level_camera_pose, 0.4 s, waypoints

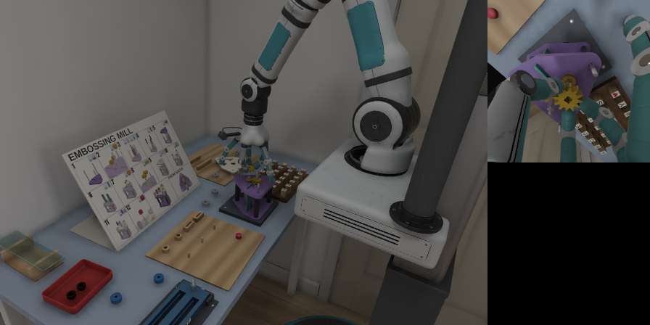R 47 524 977, -1 100 0, 51 0 86, 27, tips 0 -22 146, 89 -29 145, 13 17 146, -13 17 146, -88 -29 145. Base. Camera 686, 2 46 89, 100 -5 0
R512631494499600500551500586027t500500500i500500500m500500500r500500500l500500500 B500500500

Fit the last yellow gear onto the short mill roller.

R512633494499600500551500586012t500510495m497494497r502492496
